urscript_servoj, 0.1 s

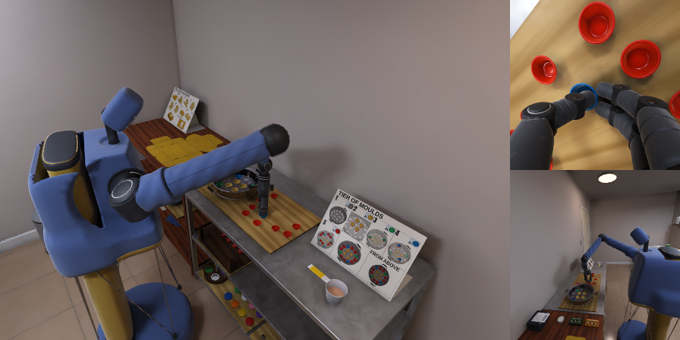R joints 115 17 -127 106 -70 20 108, 698 -113 35, -11 -22 -97, 44 87 -24, 0, tips 0 -12 177, 15 11 178, -15 10 178. Torso joints 585. Base. Camera 60 -1252 1093, 39 76 -52, 90 -44 2
servoj([2.0139, 0.3004, -2.2214, 1.8552, -1.2144, 0.3515, 1.8895])
rq_move(255)
set_thumb([0.000, -0.012, 0.177])
set_index([0.015, 0.011, 0.178])
set_middle([-0.015, 0.010, 0.178])
set_torso([0.585])
set_base([0.000, 0.000, 0.0000])

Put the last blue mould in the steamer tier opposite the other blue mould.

servoj([2.0274, 0.3039, -2.2134, 1.8581, -1.2271, 0.3656, 1.8852])
set_thumb([0.000, -0.011, 0.177])
set_index([0.015, 0.012, 0.178])
set_middle([-0.015, 0.010, 0.179])
set_base([0.000, 0.000, -0.0003])
